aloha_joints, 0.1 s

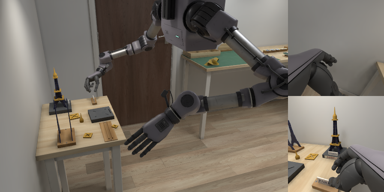R joints -5 49 74 112 -46 -35, 434 -462 74, 12 63 -77, 99 0 15, 18, tips 15 30 125, 22 63 125, 5 63 125, -11 40 66, -27 37 59. L joints -47 47 131 -6 -32 103, 348 331 192, 37 -53 -77, -82 -58 0, 96, tips 15 12 123, 26 -105 124, 5 -106 125, -16 -106 122, -40 -102 103. Torso joints 639. Base. Camera 557 1052 700, -28 -87 -41, -95 31 -1
[-0.814, 0.813, 2.278, -0.108, -0.553, 1.789, 1.00, 0.015, 0.012, 0.123, 0.026, -0.105, 0.124, 0.005, -0.106, 0.125, -0.016, -0.106, 0.122, -0.040, -0.102, 0.103, -0.094, 0.853, 1.291, 1.963, -0.810, -0.614, 0.19, 0.015, 0.030, 0.125, 0.022, 0.063, 0.125, 0.005, 0.063, 0.125, -0.011, 0.040, 0.066, -0.027, 0.037, 0.059, 0.639, 0.000, 0.000, 0.000]

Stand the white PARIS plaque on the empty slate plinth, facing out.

[-0.814, 0.812, 2.278, -0.107, -0.554, 1.787, 1.00, 0.015, 0.012, 0.123, 0.026, -0.105, 0.124, 0.005, -0.106, 0.125, -0.016, -0.106, 0.122, -0.040, -0.102, 0.103, -0.094, 0.854, 1.291, 1.963, -0.810, -0.614, 0.19, 0.015, 0.030, 0.125, 0.022, 0.063, 0.126, 0.005, 0.064, 0.125, -0.011, 0.040, 0.065, -0.027, 0.037, 0.060, 0.639, 0.000, 0.000, 0.000]
